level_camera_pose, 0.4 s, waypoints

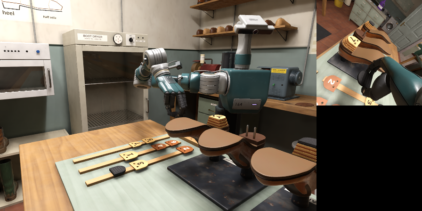R 61 198 712, 0 100 -2, 56 -1 -83, 39, tips 15 19 124, 23 73 125, 7 74 125, -10 43 57, -22 42 51. Base. Camera 1208, 0 23 97, 100 -1 0
R515549428500600498556499417039t500500500i500500500m500500500r500500500l500500500 B500500500

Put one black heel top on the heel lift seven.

R533543422500600499556499417025t501506499i499496499m499497499r500501500l501499501
